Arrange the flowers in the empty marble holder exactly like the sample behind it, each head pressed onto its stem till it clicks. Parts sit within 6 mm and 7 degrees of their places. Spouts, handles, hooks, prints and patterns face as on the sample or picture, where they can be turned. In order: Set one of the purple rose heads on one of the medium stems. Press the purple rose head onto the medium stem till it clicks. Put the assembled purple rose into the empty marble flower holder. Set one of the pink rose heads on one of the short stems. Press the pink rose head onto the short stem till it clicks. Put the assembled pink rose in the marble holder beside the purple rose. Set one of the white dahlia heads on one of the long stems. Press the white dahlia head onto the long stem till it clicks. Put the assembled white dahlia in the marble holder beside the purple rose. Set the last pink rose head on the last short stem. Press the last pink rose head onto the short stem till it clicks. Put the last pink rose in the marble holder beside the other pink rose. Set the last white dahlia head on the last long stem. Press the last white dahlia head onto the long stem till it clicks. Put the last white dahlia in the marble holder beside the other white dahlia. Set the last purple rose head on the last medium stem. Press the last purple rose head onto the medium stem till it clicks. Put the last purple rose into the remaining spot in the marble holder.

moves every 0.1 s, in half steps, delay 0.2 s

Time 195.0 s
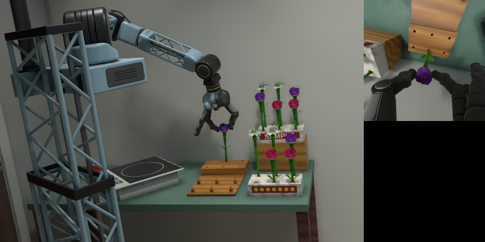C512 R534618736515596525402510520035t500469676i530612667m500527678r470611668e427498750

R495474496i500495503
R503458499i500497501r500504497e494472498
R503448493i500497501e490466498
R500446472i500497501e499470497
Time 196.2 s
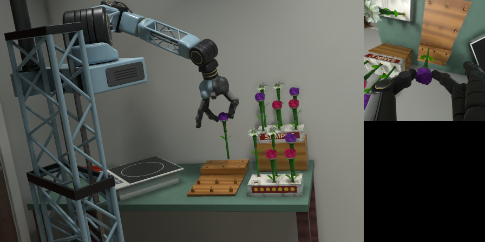C512 R533600706518595527403513520035t500469676i530601674m500527678r470606672e432491750

R532488396e601520488
R537488401e611520479
R542490403e616520472
R549494403e619524465
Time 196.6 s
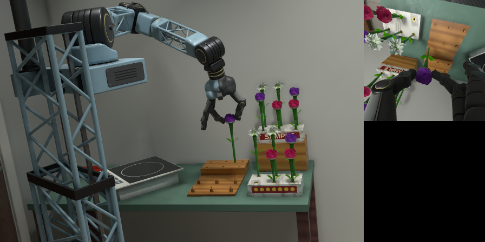C512 R539598684518595527403513520035t500469676i530601674m500527678r470606672e452495749

R550500406500500500500e616524462
R545512417e604530459
R536526430
R523538453
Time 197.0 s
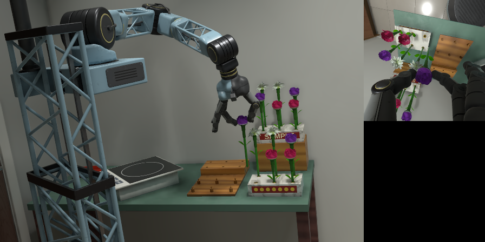C512 R549597664518595527403513519035t500469676i530601674m500527678r470606672e476499742

R511536477
R503530493e509526493
R500518500e501518496
R500508500e498512499
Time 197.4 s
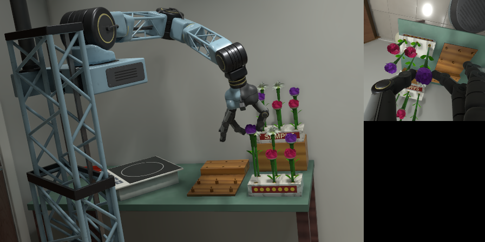C512 R553604655518595527403513519035t500469676i530600674m500527678r470606672e490506735

Re501500498
R500500500
hold
hold
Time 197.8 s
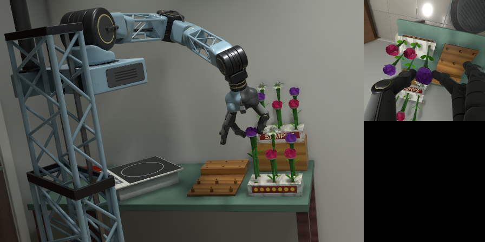C512 R553606655518595527403513519035t500469676i530600674m500527678r470606672e490508735

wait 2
R498502499
R496506499
R496512499
R499514497
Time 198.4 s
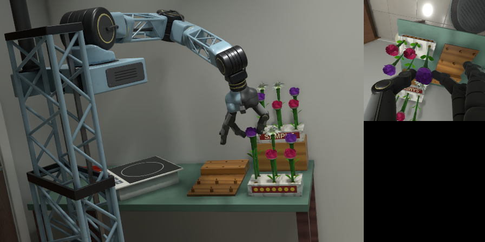C512 R553606655518595526403513519035t500469676i530600674m500527678r470606672e490508735

R498516499
R500514500
R500510500
R501506498e497512501
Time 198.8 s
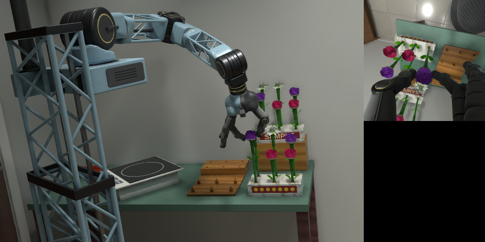C512 R552609655518595526403513519035t500469676i530600674m500527678r470606672e490509735

R501504498e497508503
R500502500
hold
hold
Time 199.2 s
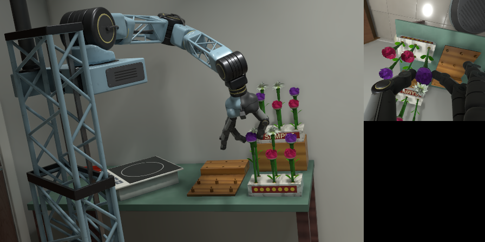C512 R553611655518595526403513519035t500469676i530600674m500527678r470606672e490511735

R500508500
R500516500
R500522500
R500524500
R500524500
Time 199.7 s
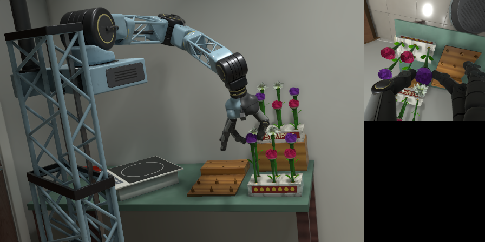C512 R553612655518595526403513519035t500469676i530600674m500527678r470606672e490512735

R500520500
R498514499
hold
R500502500
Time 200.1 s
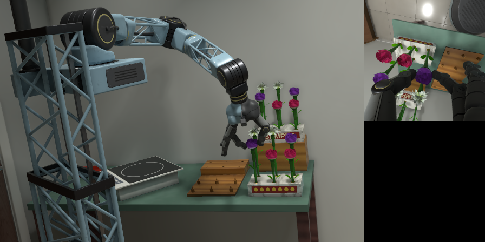C512 R553617655518595526403513519035t500469676i530600674m500527678r470606672e490515734

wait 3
Rt500503499m500496499r500503498
Rt500501500m500499500r500501500
Rt500499500m500501500
Rt500499500
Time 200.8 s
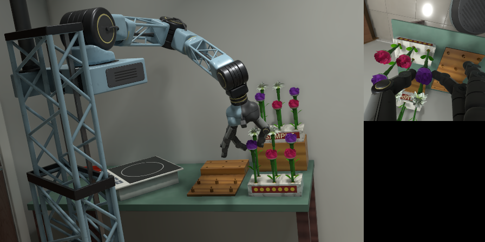C512 R553618655518595526403513519035t500469676i530600674m500527678r470606672e491515734

Rt500498500m500501500r500499500
Rt500498500i500502499m500502500r500501499
Rt500495500m500505500
Rt500496500i500505497m500505500r500505497
Rt500498500i500513491r500510494
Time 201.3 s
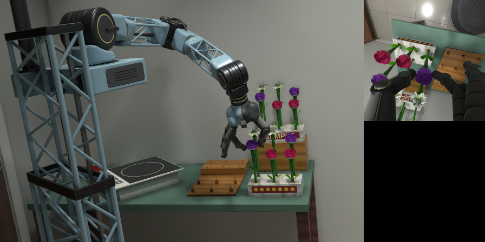C512 R553618655518595526403513519039t500467676i530601674m500529678r470606671e490515734

Ri500516490m500502500r500514490
Ri500516489
Ri500512491
R501494498r500505495
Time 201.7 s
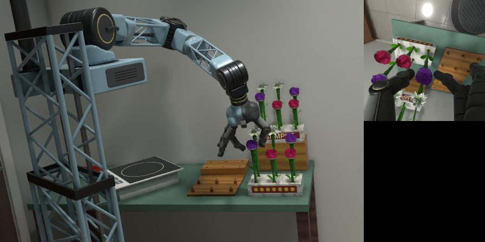C512 R553618655518595526403513519046t500464676i530615665m500534678r470617664e490515734

R501484498i500503497r500504496e497496503
R500464500i500502498r500504496e493484506
R500440500i500503497r500503497e496466505
R512422496t500497500i500504496m500503500e504454501
